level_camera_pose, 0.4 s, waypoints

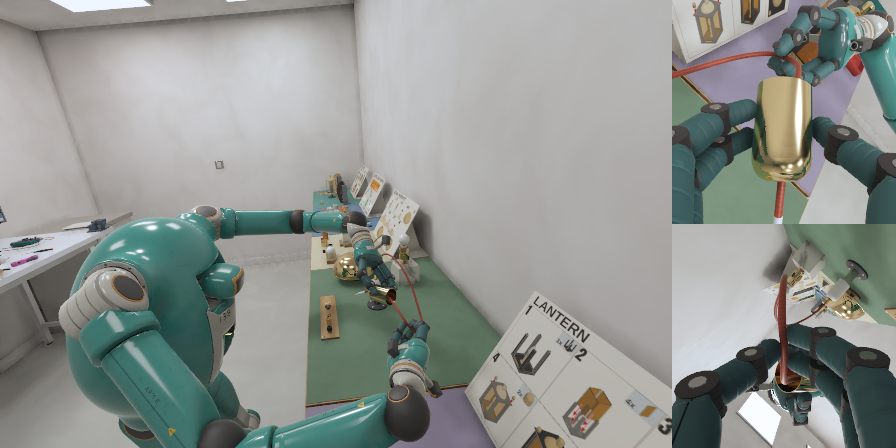R 124 440 571, 25 10 96, -70 70 11, 2, tips 0 -10 147, 12 9 148, -12 9 148. L 76 403 673, 19 55 -81, -68 -52 -51, 37, tips 0 28 145, 12 -27 147, -12 -27 147. Base. Camera 643, -3 30 95, 100 10 0
R531610393525510596430570511002t500500500i500500500m500500500 L519601418519555419432448449037t500500500i500500500m500500500 B500500500

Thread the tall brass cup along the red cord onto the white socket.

R531610393525510596430570511000t500507497i500494497m500493497 L523601413504570428433449446022t500493498i500506499m500506499
